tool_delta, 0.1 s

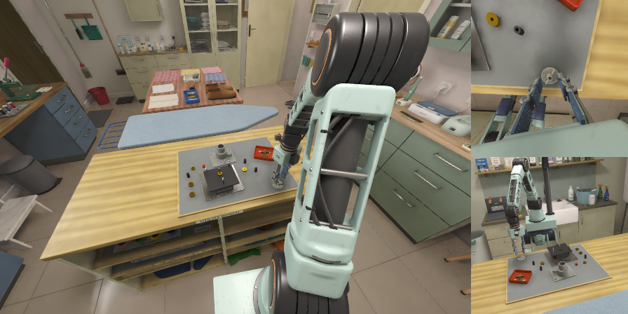R 200 584 476, -1 100 0, 84 0 54, 40. Base. Camera 649, 0 69 72, 100 0 0

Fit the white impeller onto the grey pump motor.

R499501506500500501500
